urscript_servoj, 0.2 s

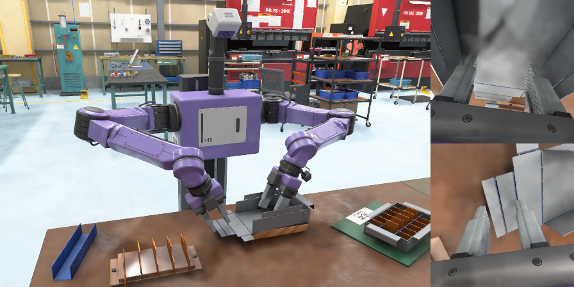R joints 108 55 67 104 -43 -73 60, 500 -158 51, -1 42 -91, -1 91 42, 36. L joints 91 34 88 99 -56 -78 -6, 498 6 60, 0 -42 -91, 100 0 0, 63. Torso joints 638. Base. Camera 1256 -462 560, -88 34 -32, 35 94 2
servoj([1.8769, 0.9526, 1.1659, 1.8218, -0.7455, -1.2712, 1.0524]) # right
rq_move(157) # right
servoj([1.5853, 0.5941, 1.5412, 1.7201, -0.9798, -1.3620, -0.1021]) # left
rq_move(85) # left
set_torso([0.638])
set_base([0.000, 0.000, 0.0000])

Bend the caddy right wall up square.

servoj([1.8553, 0.9464, 1.1552, 1.8192, -0.7706, -1.2384, 1.0371]) # right
servoj([1.5516, 0.5905, 1.5263, 1.7192, -1.0268, -1.3243, -0.1162]) # left
